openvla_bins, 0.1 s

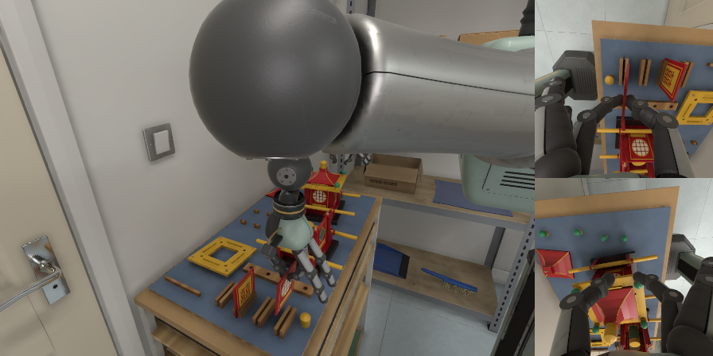R 285 -70 1074, 4 92 39, 86 17 -48, 26, tips 0 -23 145, 23 102 129, 0 21 147, -23 103 129. L 42 197 570, 2 92 40, -85 -20 48, 0, tips 0 10 144, 23 -86 141, 0 -6 146, -23 -86 142. Base. Camera 556, -5 -92 -39

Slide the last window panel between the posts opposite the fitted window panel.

128 128 128 128 128 128 52 128 128 128 128 128 128 128 128 128 128 128 128 131 113 135 127 144 135 0 128 128 128 128 128 128 128 128 128 128 129 128 128 128 128
